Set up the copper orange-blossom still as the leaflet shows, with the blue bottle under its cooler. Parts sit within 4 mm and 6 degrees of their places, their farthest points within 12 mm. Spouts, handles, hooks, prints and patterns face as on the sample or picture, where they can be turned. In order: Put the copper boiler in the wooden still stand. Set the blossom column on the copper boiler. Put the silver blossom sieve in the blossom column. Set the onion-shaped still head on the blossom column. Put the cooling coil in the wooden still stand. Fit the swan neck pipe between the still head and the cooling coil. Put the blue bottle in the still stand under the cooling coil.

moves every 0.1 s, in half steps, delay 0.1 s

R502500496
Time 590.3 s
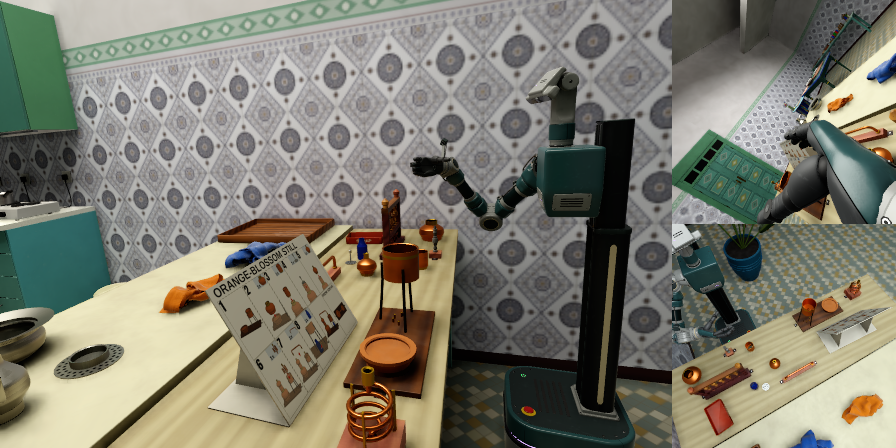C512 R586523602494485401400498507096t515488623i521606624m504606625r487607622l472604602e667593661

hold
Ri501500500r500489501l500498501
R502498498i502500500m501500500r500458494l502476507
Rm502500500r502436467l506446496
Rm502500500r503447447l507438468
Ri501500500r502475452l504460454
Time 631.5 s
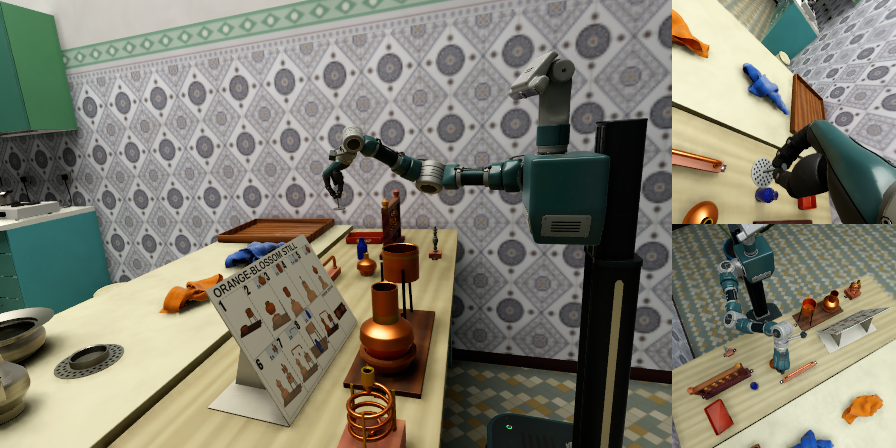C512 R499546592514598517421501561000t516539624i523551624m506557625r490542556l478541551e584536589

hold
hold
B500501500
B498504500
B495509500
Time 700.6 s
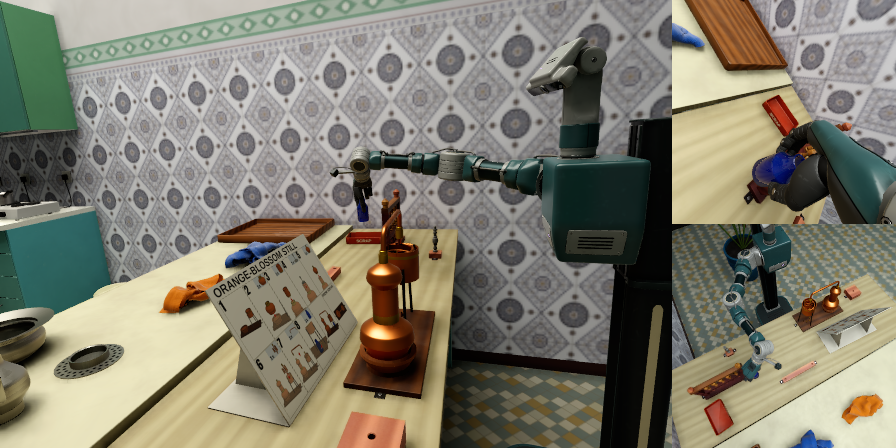C512 R523566619514599502492500600037t515520624i524572626m506572625r490543556l478542551e599526573

B470552500
B468555500
B466558501
B465560501
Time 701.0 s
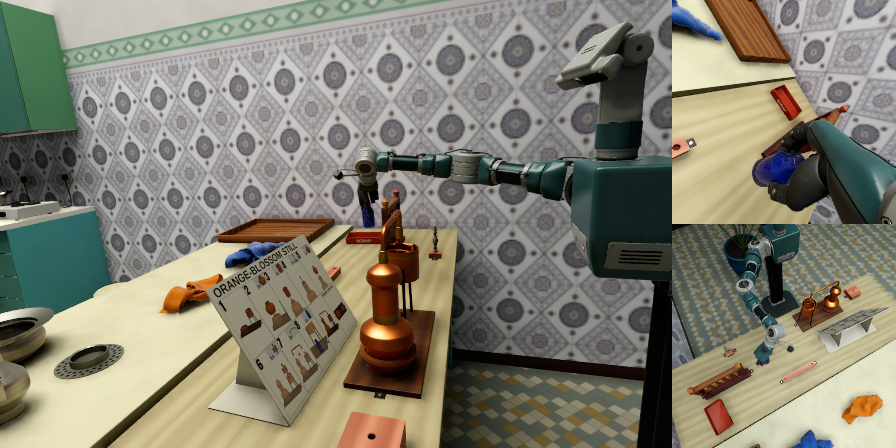C512 R527566593514599502492500600037t515520624i524572626m506572625r490543556l478542551e602526548

B464561501
B464561501
B465560501
B466557501
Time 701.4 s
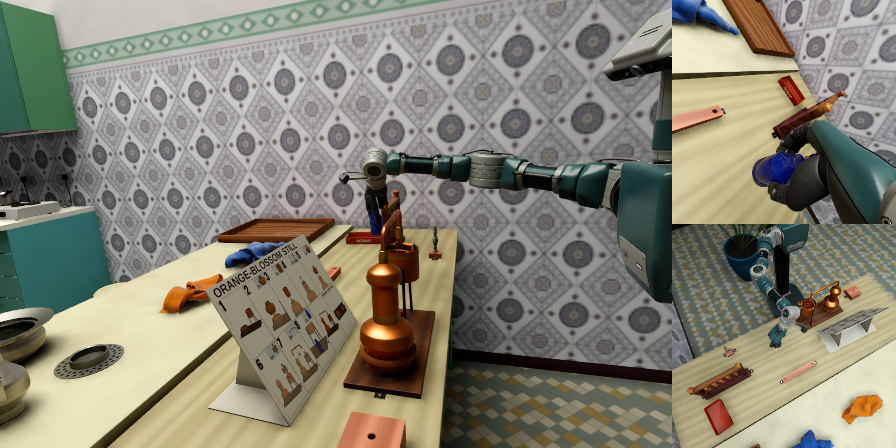C512 R531566563514599502492500600037t515520624i524572626m506572625r490543556l478542551e607526518

B468554501
B471550500
B474545500
B478538500
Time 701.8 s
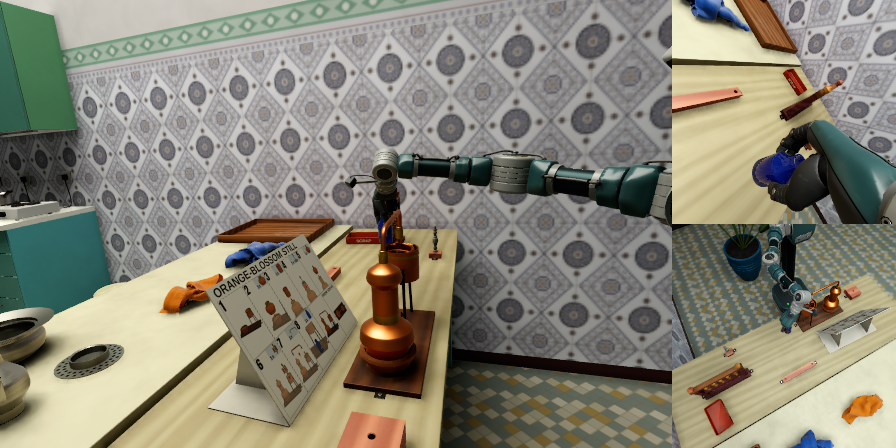C512 R535566537514599502492500600037t515520624i524572626m506572625r490543556l478542551e610526491

B481531501
B486524500
B490517500
B495509500
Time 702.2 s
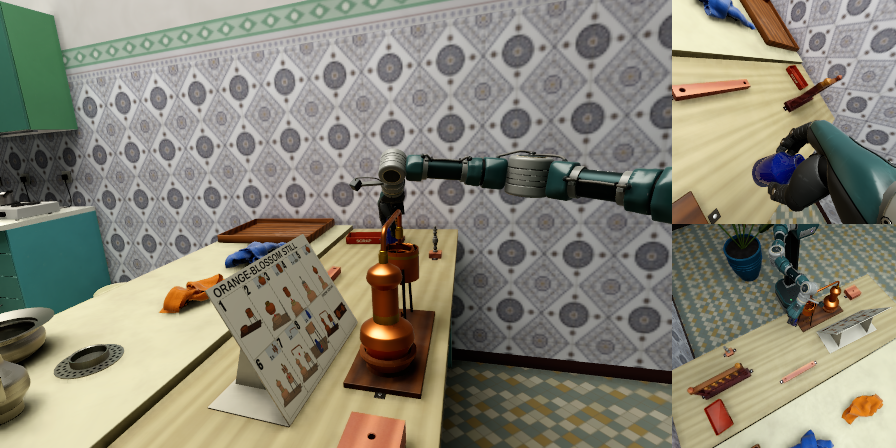C512 R537566522514599502491500600037t515520624i524572626m506572625r490543556l478542551e613526475

hold
hold
hold
hold
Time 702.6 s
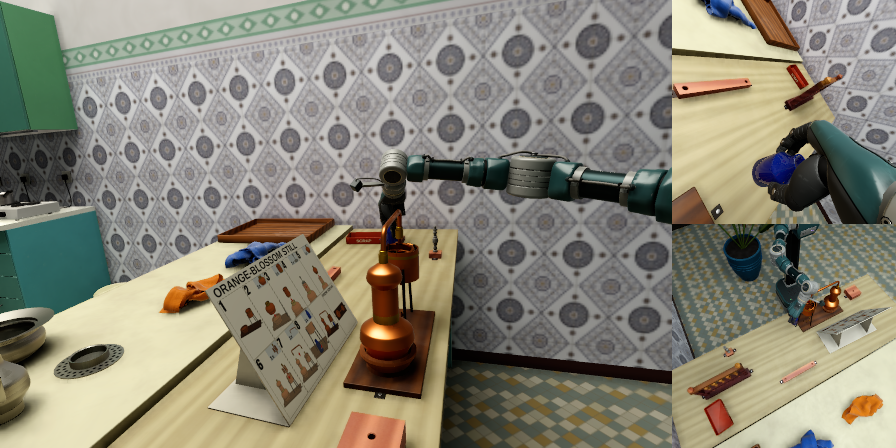C512 R537566522515599501491500600037t515520624i524572626m506572625r490543556l478542551e613526472

hold
hold
hold
Rt503521495m499490497
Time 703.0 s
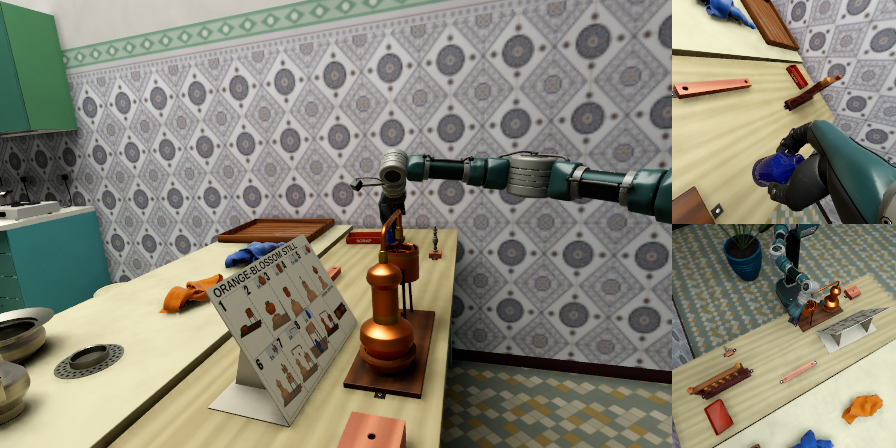C512 R537566521514599502491500600037t515520624i524572626m506572625r490543556l478542551e613526473

hold
hold
R515514507500502500500
R530532519500506500500
